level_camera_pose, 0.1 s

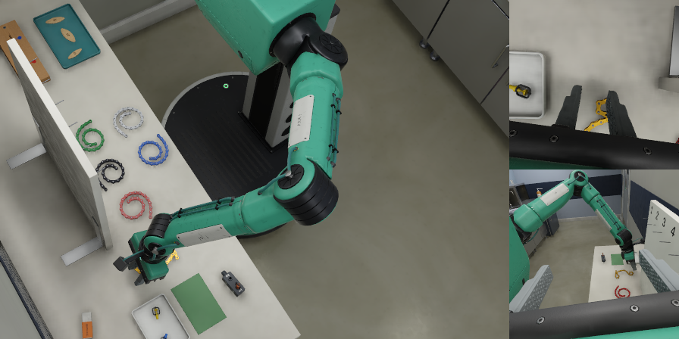R -237 1267 1018, 61 16 -78, -78 -8 -62, 110. L -101 1692 502, -31 94 -15, -43 0 90, 32. Base. Camera 1733, 10 90 42, 99 -11 0
R441817504561516422422492438110 L475923376469594485457500590032 B500500500

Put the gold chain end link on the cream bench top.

R441817505561516422422492438110 L477912377
